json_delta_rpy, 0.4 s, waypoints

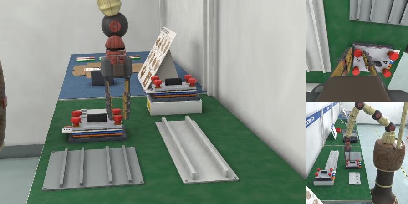R 547 15 885, 0 1 -100, -99 -12 0, 36. Base. Camera 469 -1563 1277, 12 97 -22, 99 -12 -2

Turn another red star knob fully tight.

{"arm": {"position": {"x": -1.1, "y": 0.2, "z": 3.9}, "rotation": {"roll": -0.1, "pitch": 0.1, "yaw": 4.5}}, "base": {"forward": 0.1, "left": 0.0, "turn_left": 0.0}}
